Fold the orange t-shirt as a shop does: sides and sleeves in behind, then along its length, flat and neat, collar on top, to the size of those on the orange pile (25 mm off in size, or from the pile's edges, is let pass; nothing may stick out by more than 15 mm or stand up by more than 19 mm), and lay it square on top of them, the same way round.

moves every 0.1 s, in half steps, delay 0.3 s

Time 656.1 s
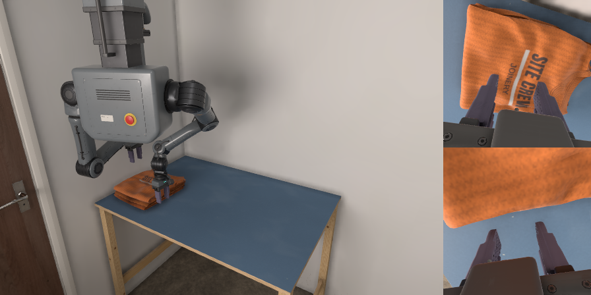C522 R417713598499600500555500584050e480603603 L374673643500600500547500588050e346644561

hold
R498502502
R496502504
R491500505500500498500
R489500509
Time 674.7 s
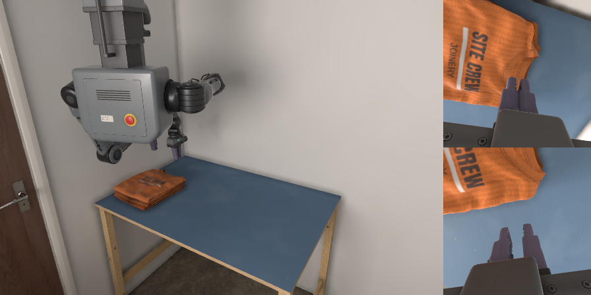C522 R432671640504600505555493583033e486563614 L396669672503600506547493588005e361639588

R446534476
R452536478498500502500
R456538481
R461538485
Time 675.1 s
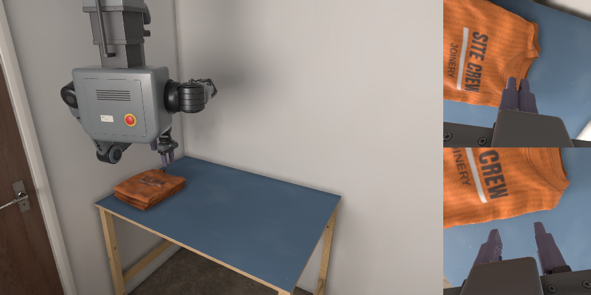C522 R419679635503600504555495583046e475570615 L396669672503600506547493588005e361638588

R465538488500500502500e473542491
R471538491e481548488
R477538491498500502500e483550486
R479538494e484548484
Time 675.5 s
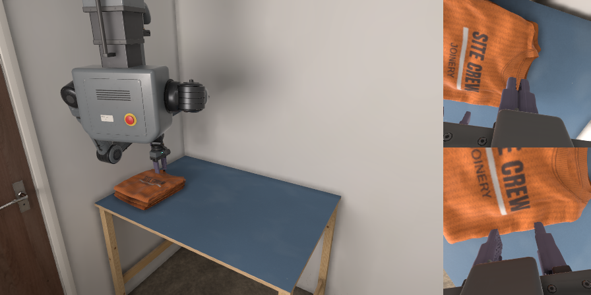C522 R410687631502600503555496584046e467578613 L396669672503600506547493588005e361638588

R485540494e482540486
R486540496498500500500e480532486
R488538497498500502500e482534486
R492538499e490536483
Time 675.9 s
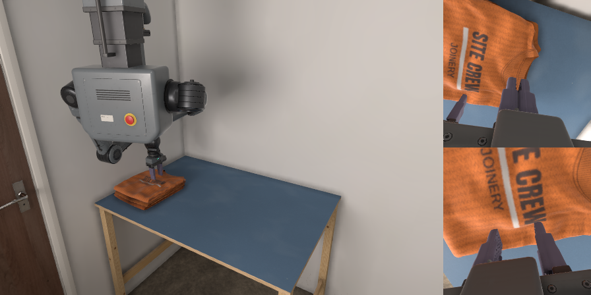C522 R405696629502600502555498584046e463588610 L396669672503600506547493588005e361638588

R496538500e490534483
R496534500500500502500e487524488
R498526500e489518493
R500518500e493516493
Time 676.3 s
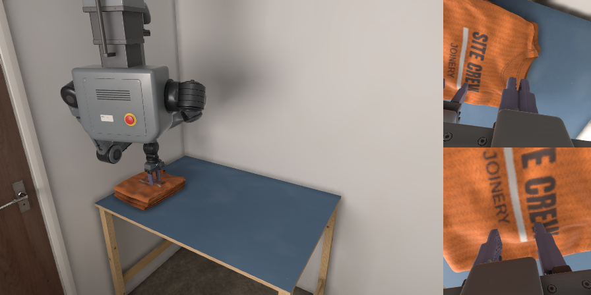C522 R403705628501600501555499584046e460596606 L396669672503600506547493588005e361638588

R500514500498500500500e495514491
Le509500495
R500504498 Le517500492
Le521500492
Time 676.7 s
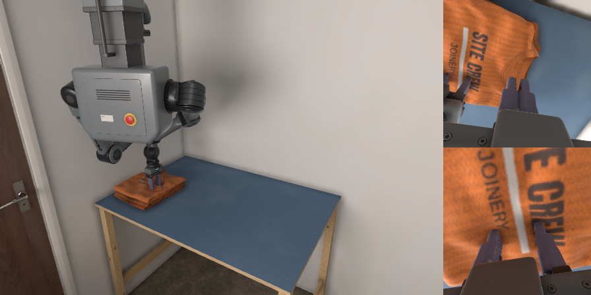C522 R402710628500600500555500584046e458599605 L396669672503600506547493588005e361638588

Le519500494
R500502500 Le521498494
L498502498500500500515
L498508498e508500497
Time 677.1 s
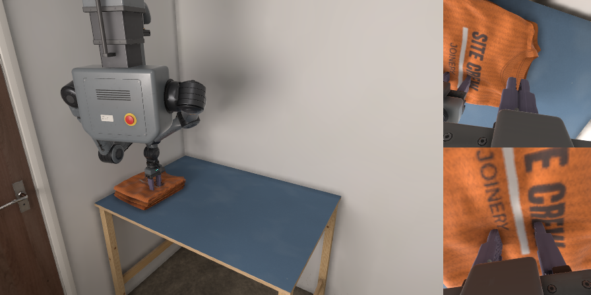C522 R402710628500600499555500584046e458600604 L396669672503600506547493588005e365638586

R500500498 L496516498500502500500
R502490498 L494526497
R502478498 L492534497498502502500
R500470500 L491540495
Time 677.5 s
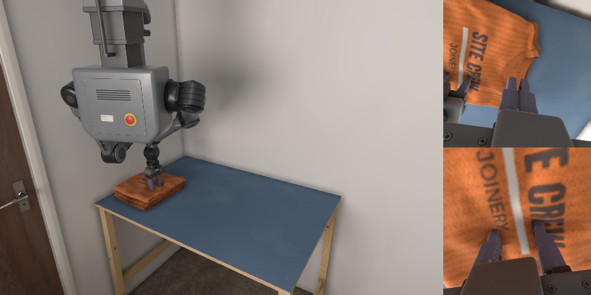C522 R402710628500600499555500584046e458600604 L395670671503600506547493588009e367638585

R498466500 L493544495500502500500
R493470493 L493546493500502500500
R488478484 L493544493498502502500
R479484473 L493544495498502502500
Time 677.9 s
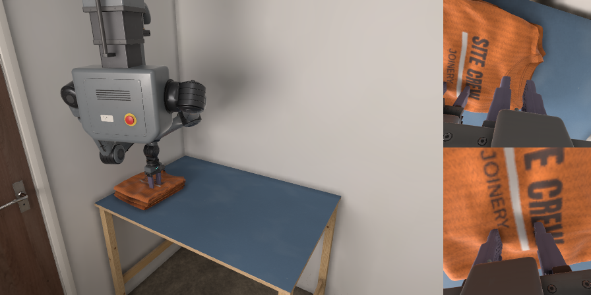C522 R402705628500600499555500584046e461597606 L394678671503600505549494587020e364639584

R470490464 L494542495498504500500
R462496459 L496540496
R463500457 L496540496500502502500
R464504460 L496540496498502502500
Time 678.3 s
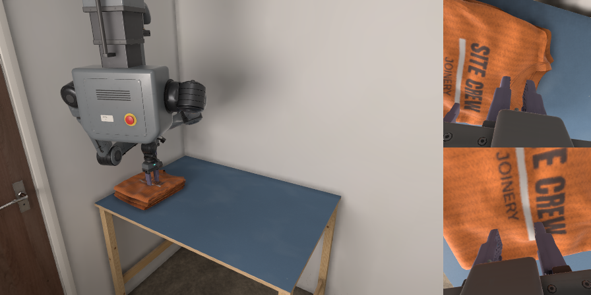C522 R399700624500600499555500584046e460596606 L392688669502600504550496586020e361640583

R468510464 L496538496
R475516471 L498536498500502500500
R486522482 L498538498500504502500
R493528491e494524483 L500536498498504502500
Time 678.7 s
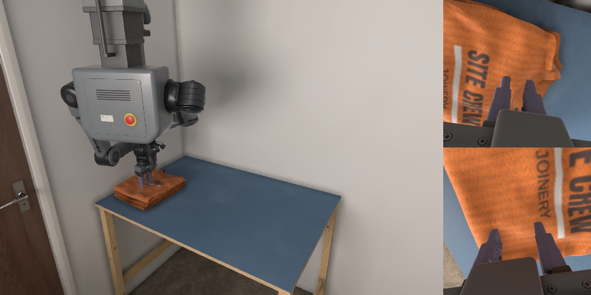C522 R390701615500600499555500584046e454599604 L392697668501600502552497585020e359640583

R500532500e496526483 L500534500
R502528500e498520486 L500530500498502500500
R500520500e499518488 L498526498
R500514502e501514490 L500518500e493496509
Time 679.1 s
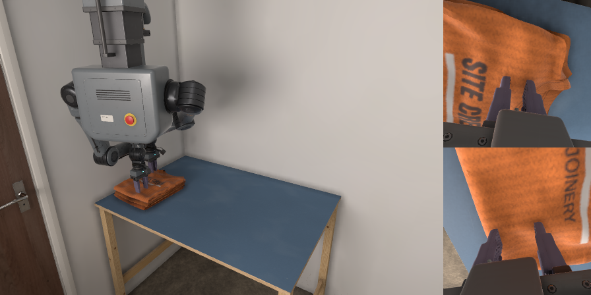C522 R388706611500600499555501584046e451604601 L391705668500600501554499584020e358640585

R500510500e503512490 L500512498
L500506500500502500500
hold
hold
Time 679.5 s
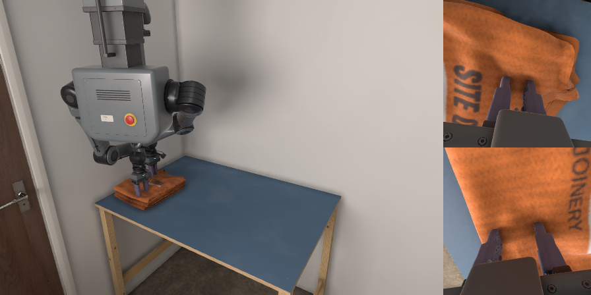C522 R388710612500600499555500584046e451607598 L391710668500600500555500584020e357639586

hold
hold
R502496498502500500500 L500494500
R502488498 L500486500500498500500
R502478498502500498500 L502478500
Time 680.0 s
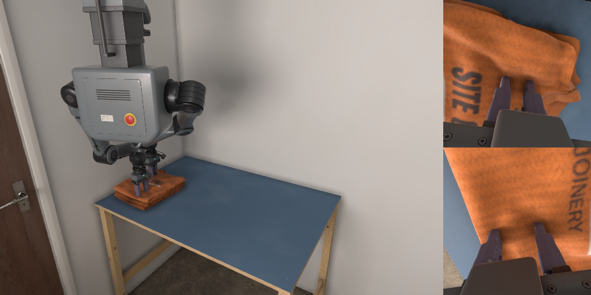C522 R388711612500600499555500584046e451607598 L391711668500600500555500583020e357639587

R502470498502500498500 L502470500502498500500
R504464498504500498500 L502462500502498498500
R509458495504500496500 L502458500502496498500
R509456493 L504458502
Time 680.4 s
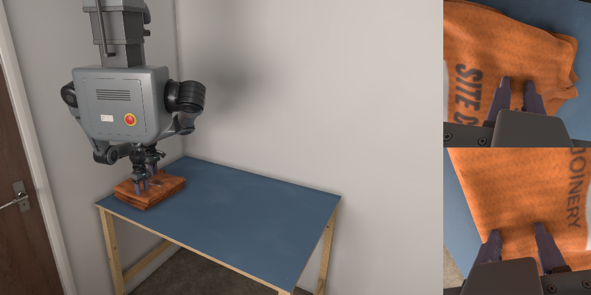C522 R388707611501600501555499584046e453606600 L391707668500600501554499584020e357640585

R511456493502500498461 L502456504502498500487
R515456492504500496500e514478516 L504454504502496498500
R516456488504500496500e512468519 L506456503
R518456486504500498500e511460523 L506456505500498500500
